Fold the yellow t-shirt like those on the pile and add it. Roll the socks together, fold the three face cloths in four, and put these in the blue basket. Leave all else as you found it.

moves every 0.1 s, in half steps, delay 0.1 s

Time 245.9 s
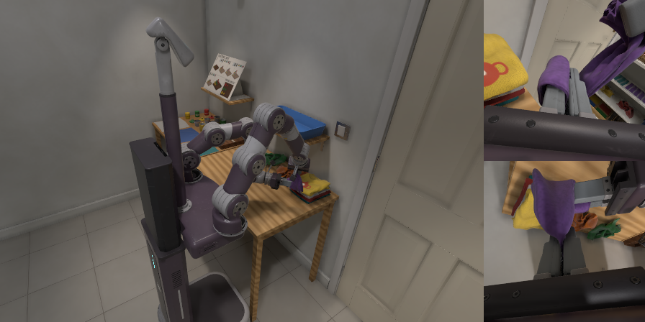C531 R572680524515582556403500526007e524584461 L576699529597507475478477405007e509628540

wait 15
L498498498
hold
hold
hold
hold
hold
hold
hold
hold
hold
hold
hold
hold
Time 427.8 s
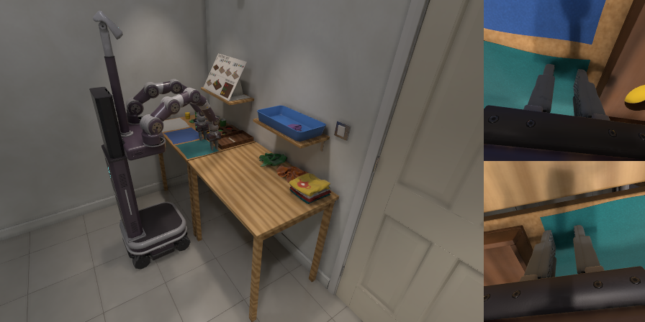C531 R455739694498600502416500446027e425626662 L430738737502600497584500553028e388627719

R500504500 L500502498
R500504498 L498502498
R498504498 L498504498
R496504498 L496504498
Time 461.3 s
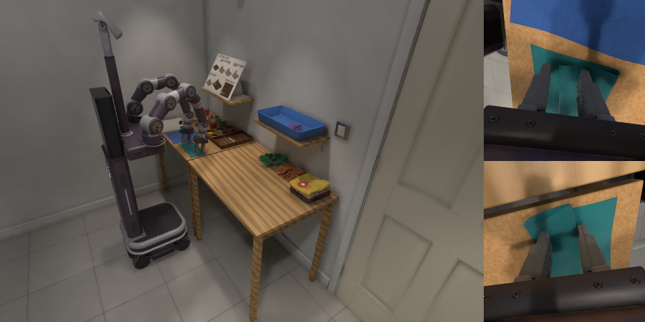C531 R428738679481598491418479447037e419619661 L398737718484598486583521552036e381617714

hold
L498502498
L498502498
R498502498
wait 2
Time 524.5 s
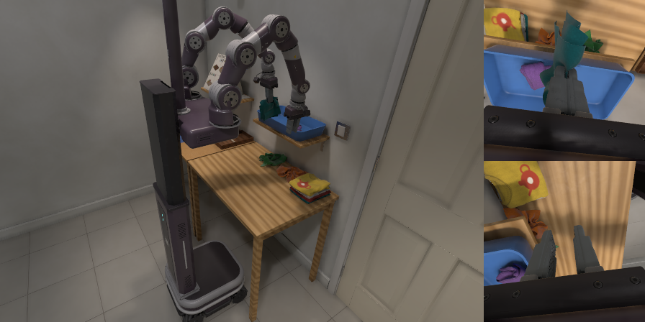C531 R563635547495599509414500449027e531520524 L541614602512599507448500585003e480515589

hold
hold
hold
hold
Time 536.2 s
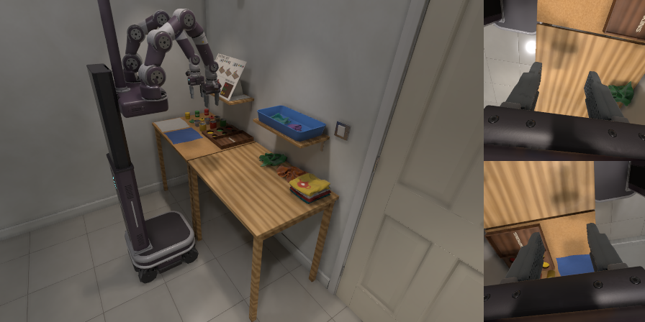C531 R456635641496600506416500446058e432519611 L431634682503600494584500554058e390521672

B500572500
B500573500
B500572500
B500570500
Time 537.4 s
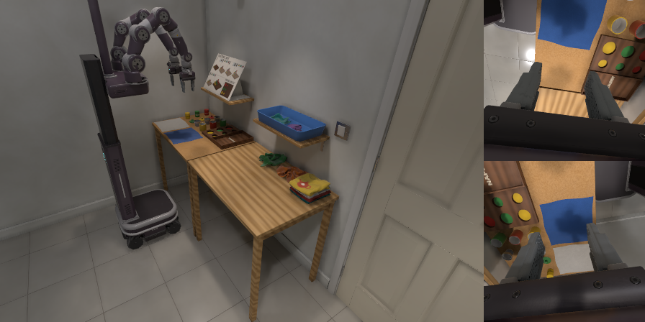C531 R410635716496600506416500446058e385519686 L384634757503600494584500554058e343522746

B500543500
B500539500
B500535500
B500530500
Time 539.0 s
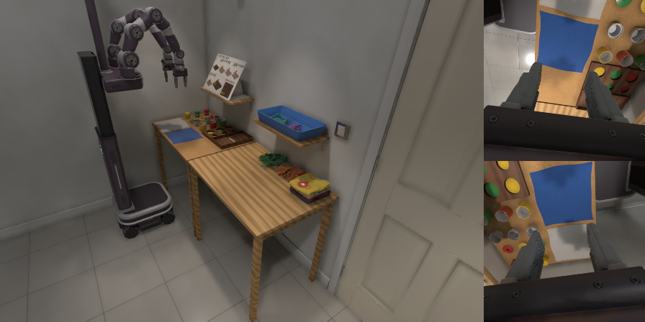C531 R394635741496600506416500446058e367519714 L368634782503600494584500554058e325522774

R498512498e500514500 L498512498e500514500
R498520498e500524500 L498520498e498524500
R498526500e498530500 L498526500e498530500
R498532500e500536500 L498532500e500534500
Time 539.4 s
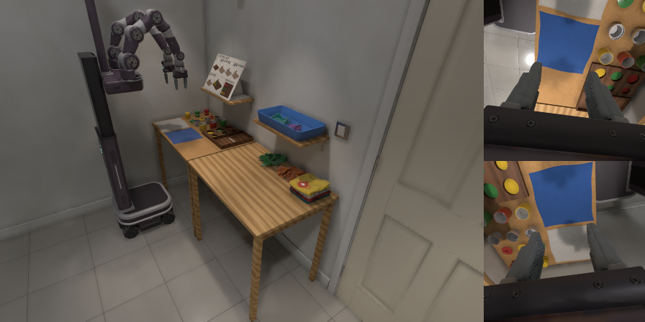C531 R394639741496600506416500446058e367521714 L368637782503600494584500554058e325524774

R498540498e502542500 L496540498e502542500
R498546498e504546502 L498546498e504546502
R498550500e504548504 L498550500e506548501
R498546500e502546504 L498546500e504546502
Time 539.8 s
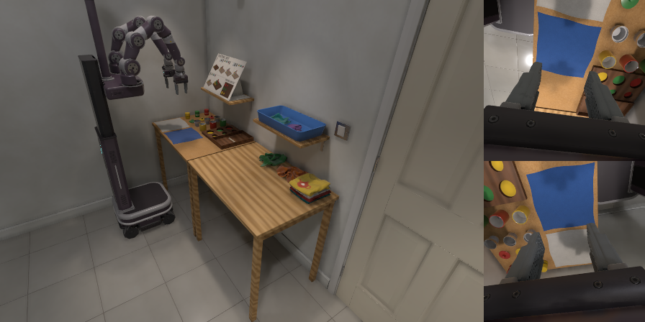C531 R393648741496600506416500446058e367530714 L368647782503600494584500554058e325533775

R498542500e502542502 L498542498e502544500
R498538498e502540500 L498540498e502542500
R498536498e500540498 L498536498e500540500
R498536498e500540500 L498536500e500540500
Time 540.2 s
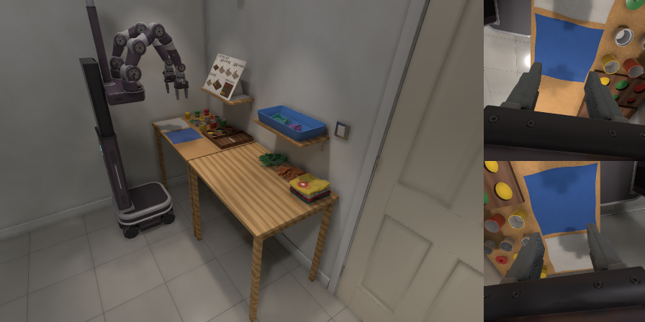C531 R394658741496600506416500446058e368540715 L368657782503600494584500554058e326543775

R498536500e500540500 L498536500e500540500
R498540500e500542502 L498540500e500542500
R498542500e502544502 L498542498e502544500
R498540498e502542500 L498540498e502542500
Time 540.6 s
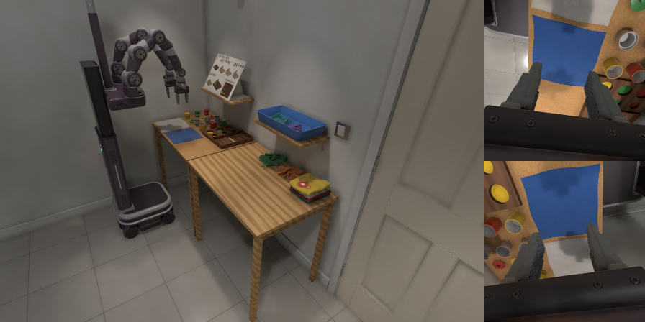C531 R393667741496600506416500446058e368549715 L368666782503600494584500554058e326552775

R498536498e500540500 L498538498e500540500
R498536498e500540500 L498536498e500540500
R498536500e500540500 L498536500e500538500
R498540500e502542502 L496540500e502540502
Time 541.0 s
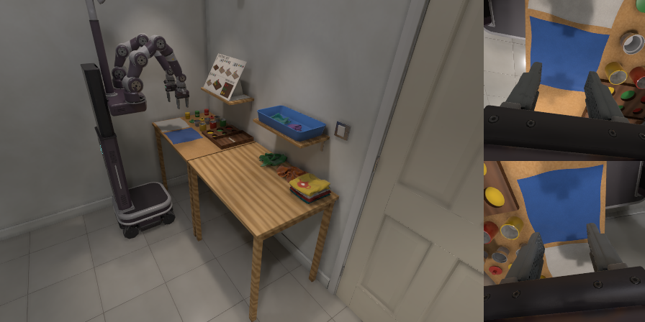C531 R393676741496600506416500446058e368557715 L368674782503600494584500554058e326561775

R498536500e500540500 L498536500e500540500
R498538498e500542500 L498538498e500540500
R498538498e500542500 L498538498e500540500
R498540498e502542502 L498540498e502542500
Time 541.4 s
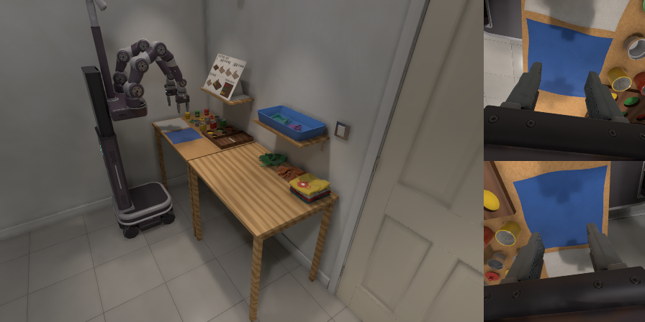C531 R393684741496600506416500446058e368566715 L368683782503600494584501554058e326569775

R498538500e502540502 L500538500e500540500
R500536500e500540500 L498536500e500540500
R500538500e500540500 L498538500e500540500
R498538498e500540500 L498538498e500540500
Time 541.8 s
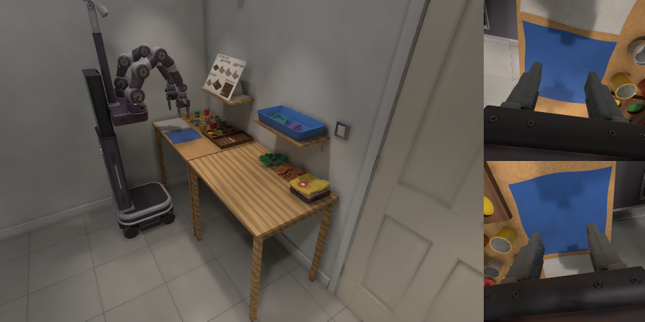C531 R394693741496600506416500446058e368575715 L368692782503600494584500554058e326578775

R496538498e500540500 L498538498e500540500
R498540500e500542500 L498540500e502542502
R498540500e502542502 L498540500e502542502
R498536498e500540500 L498536500e500540500
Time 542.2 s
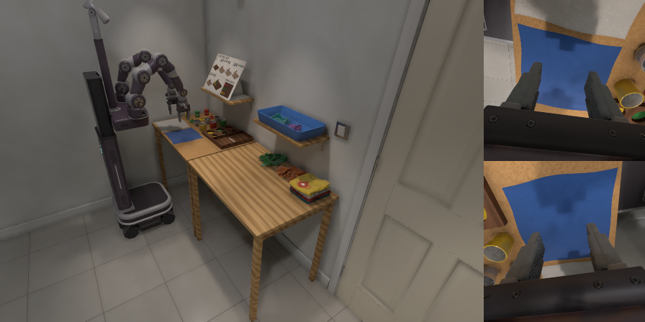C531 R394702741496600506416500446058e368584715 L368701782503600494584501554058e326587775

R498536498e500540500 L498536498e500538500
R498540498e502542502 L498540498e502542500
R500538500e502540502 L500538500e500540500
R500534500e500538500 L498534500e498538500
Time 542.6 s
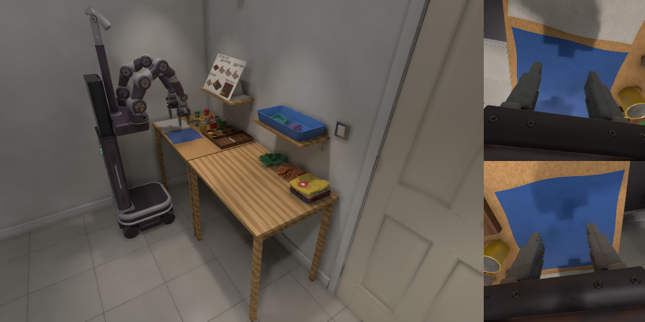C531 R393711741496600506416500446058e368593715 L368710782503600494584500554058e326596775

R498528500e496534496 L498528498e496534498
R498522498e494528497 L498522498e496528498
R498514498e498520498 L498516500e498520500
R498506500e500510500
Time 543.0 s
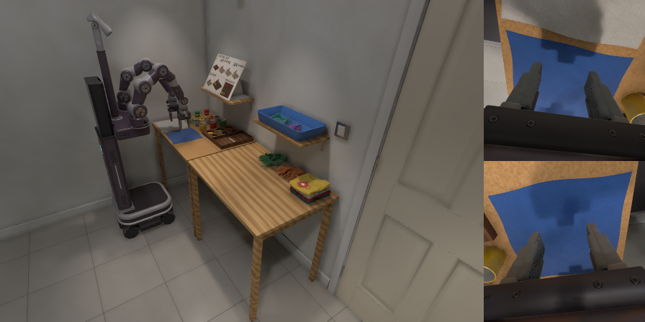C531 R394717741496600506416500446058e367600714 L368716782503600494584500554058e325603774

R498502500
L498500498
L498500498
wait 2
R502506496 L502506498
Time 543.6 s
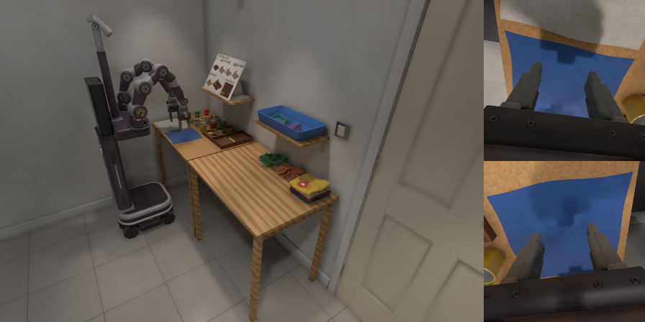C531 R393717741496600506416500446058e367601714 L368716782503600494584500554058e325604774

R505518491 L508518497
R513536485498500498500 L514536495502500502500
R518556478496500496500 L519556492504500502500
R518568478496502496500 L519568492504500502500
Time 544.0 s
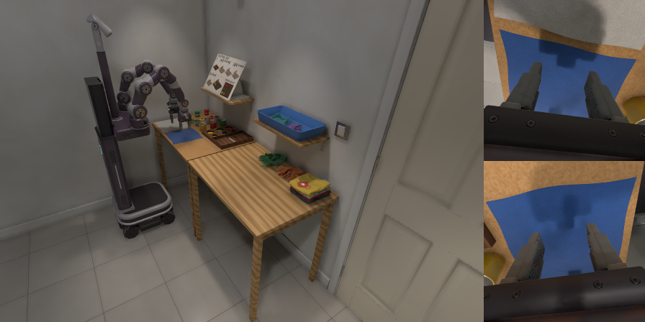C531 R395722739496600505416500446058e370604715 L370720781503600495584501554058e328607775

R512572483 L516572494
R507560489498500498500 L508560497
R503542494 L502542500502500498500
R500522498 L500522500
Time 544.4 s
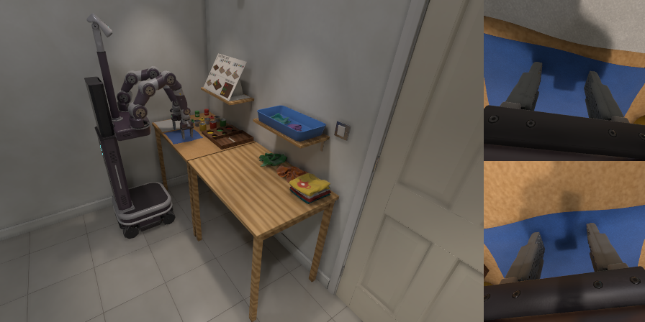C531 R398736736497600503416499446058e378614718 L373735780501600496584501554058e337619775

R498508498
hold
hold
hold
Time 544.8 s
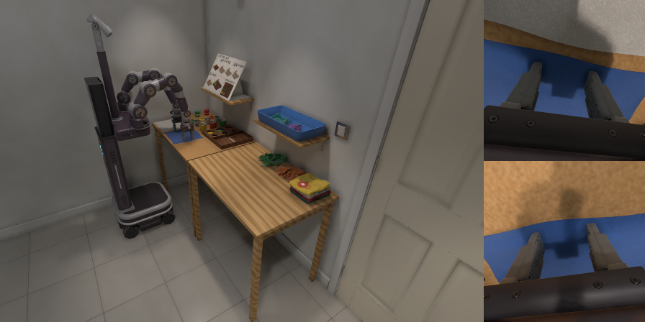C531 R399740735498600503416500446058e379617719 L374738780502600497584500554058e339621775

R498500500 L498500500
R498502500 L498504498
R498504500 L498504498
R498506500 L498504500
hold
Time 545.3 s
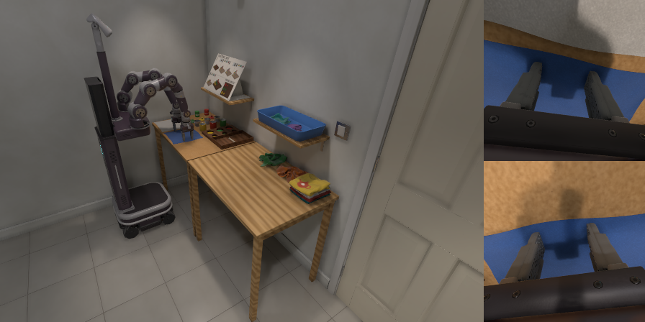C531 R399740735498600503416500446058e379617719 L374739780502600497584500554058e339621775

hold
R498504500
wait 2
R498504500502500500497 L498504498500500500496
R498504500502500500496
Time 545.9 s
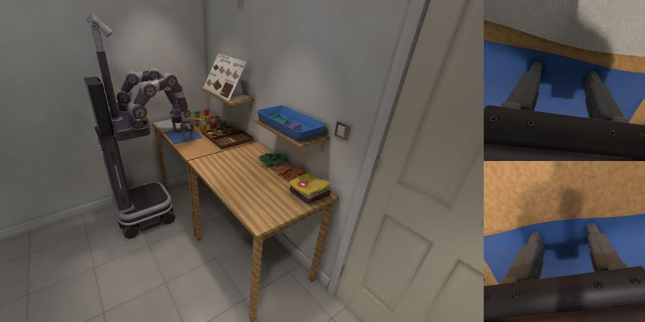C531 R399740735498600502416500446058e379617720 L374739780502600497584499554058e339621775

hold
L500504500
R500504500500500500496 L500504500498500500496
hold
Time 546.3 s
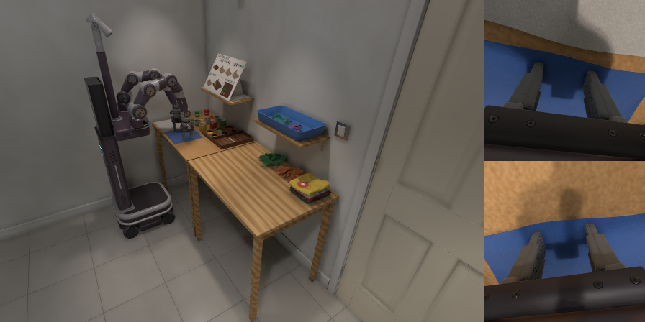C531 R398740735498600502416499446051e379617719 L374739780502600498584499554051e339621775

R498504500502500498496 L498504498500500500496
hold
R498504500
hold
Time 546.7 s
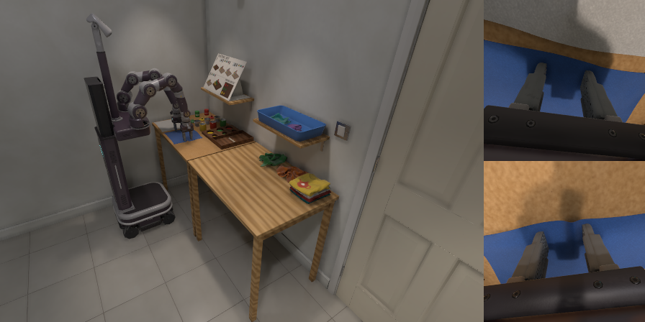C531 R398740735498600503416500446047e379617719 L374739780502600498584499554047e339621775

R498504500500500500496 L496504498498500500496
hold
R500504502502500500496 L498504498498500500495
hold
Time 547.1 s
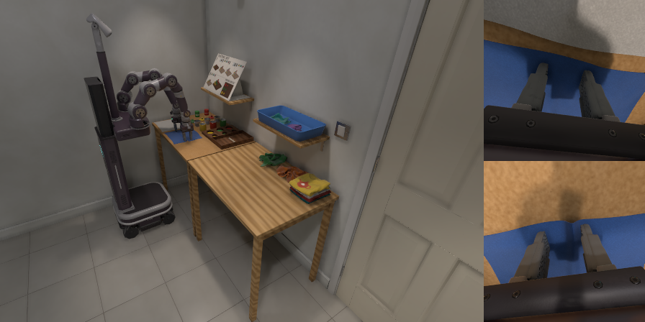C531 R398740735498600502416500446040e379617720 L374739780502600497584500554039e339621775

R500504500502500500496 L498504498500500500497
hold
L498506498500500502497
hold
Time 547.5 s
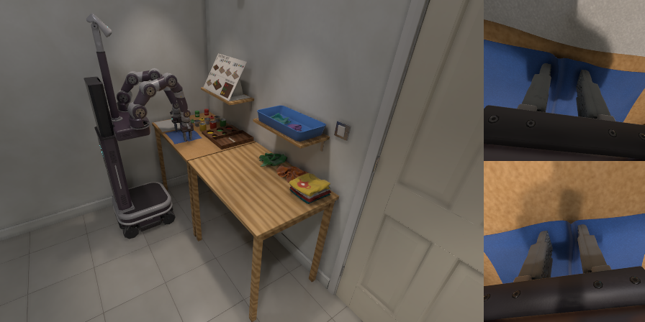C531 R398740735498600503416500446036e379617719 L374739780502600497584499554034e339621775

R500504500500500500495 L496504498
L496504498498500500497
hold
hold
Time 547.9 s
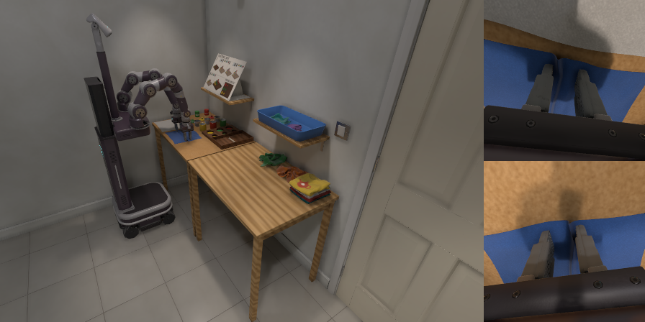C531 R398740735498600502416499446032e379617720 L374739780502600497584500554031e339621775

R500504500502500500497 L496506498500500500497
R500504500502500500506
L496504498
hold
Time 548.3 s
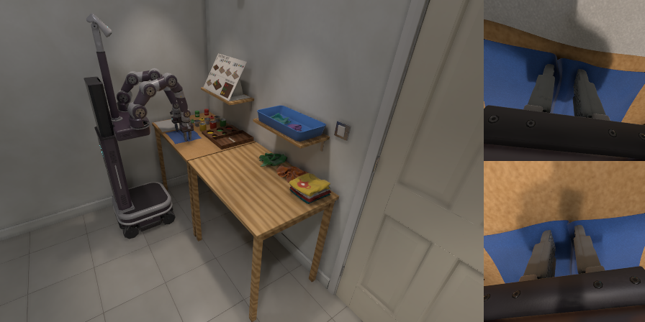C531 R398740735498600503416500446028e379617719 L374739780502600498584499554028e339621775

R498504500500500500506 L498504500498502500496
hold
R498504500500500500506 L498506498500500500496
hold
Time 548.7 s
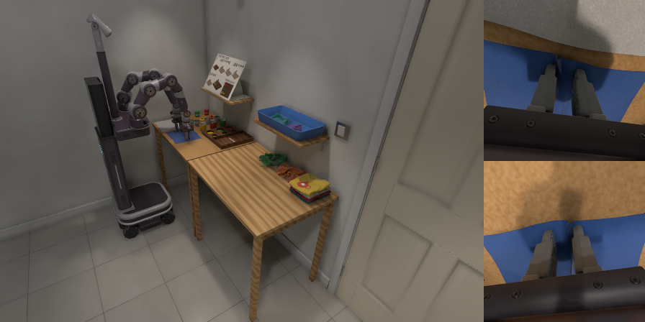C531 R398740735498600503416500446021e379617719 L374739780502600497585499553021e339621775

R500504500502500500505 L496504498498500500495
hold
R498504500500500500506 L496504498500500502496
L496504498500500502500
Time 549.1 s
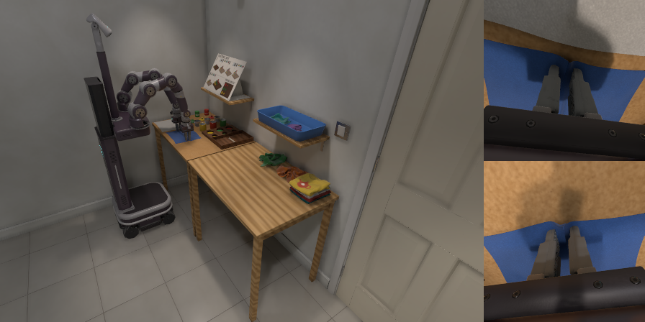C531 R398740735498600503416500446014e379617719 L374739780503600497584499554013e339621775

R500504500500500500505 L496506498500500500496
hold
R498504500502500500490 L494504499498500502491
hold
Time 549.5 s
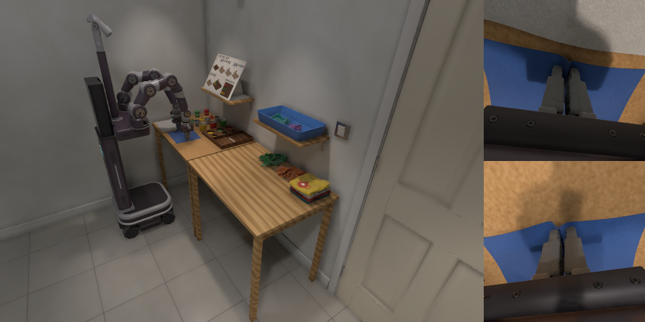C531 R398740735498600503416500446002e379617719 L374739780503600497584499554002e339621775

L496506500
hold
L496504500
hold
hold
L496506500
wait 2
R498492498498500500500 L496492498
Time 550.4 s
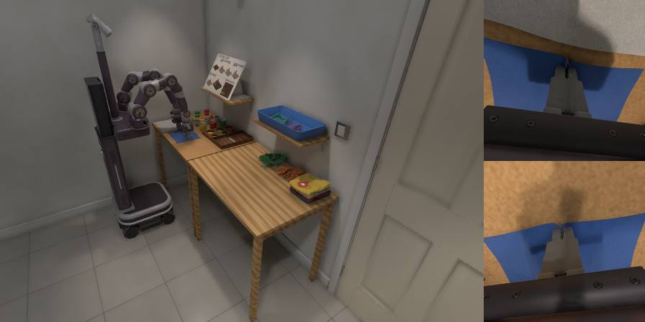C531 R398740735498600503416500446002e379617719 L374739780502600497584500554002e339621775

R500476496498500502500 L496476496498500502500
R501450492496500504500 L499452492498500504500
R500432482496500504500 L500434484499500506500
R503428470496500504500 L503428470497500506500
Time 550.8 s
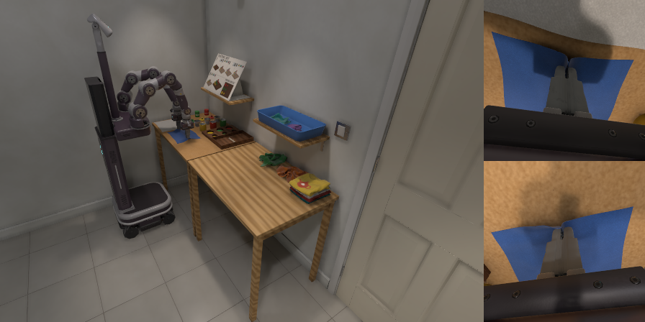C531 R399732734496600502416498446002e377613717 L374732779500600496584502554002e337618774

R508430459496500504500 L508430459497500506500
R509438449496500504500 L511438451
R510446443496500504500 L511446445498500504500
R508458437 L508458439496500504500
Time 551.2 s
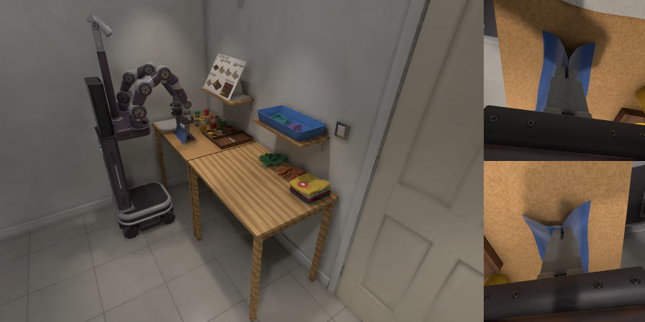C531 R401718725493600500416495447002e373603708 L376717770497600495584505554002e332609769

R508468435496500502500 L506468435
R505474429 L503474429
R503480425496500502500 L499480428498500502500
R500488438 L498488440
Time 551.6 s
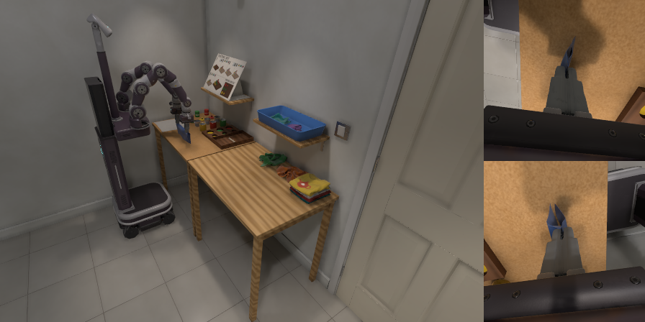C531 R402712711492600500416493447002e370597699 L377711755495600494584507554002e330606761

R500496460 L500496460
R504506483 L503508486
R510516503500500498500 L508518503500500498500
R520528514502500496500 L520530516502500496500
